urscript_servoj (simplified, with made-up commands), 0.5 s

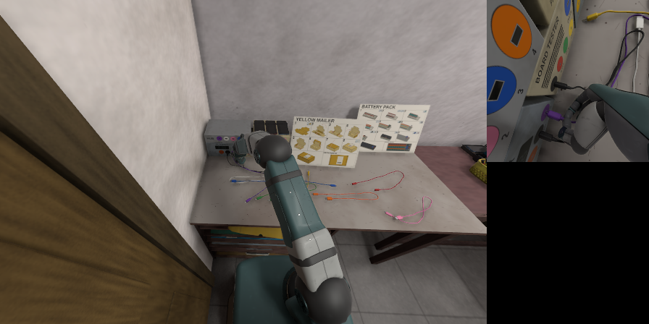R joints -21 56 79 21 137, 719 270 32, 53 65 -54, -5 -61 -79, 0, tips 17 38 106, 20 48 107, 6 44 64. Torso joints 625. Base. Camera 19 176 757, 68 3 -74, 4 -100 0
servoj([-0.3716, 0.9697, 1.3709, 0.3627, 2.3837])
rq_move(255)
set_thumb([0.017, 0.038, 0.106])
set_index([0.020, 0.048, 0.107])
set_middle([0.006, 0.044, 0.064])
set_torso([0.625])
set_base([0.000, 0.000, 0.0000])

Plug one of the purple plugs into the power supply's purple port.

servoj([-0.3654, 0.9960, 1.3159, 0.3923, 2.3783])
rq_move(254)
set_thumb([0.020, 0.057, 0.094])
set_index([0.024, 0.032, 0.094])
set_middle([0.006, 0.045, 0.063])
set_base([0.000, 0.000, -0.0001])
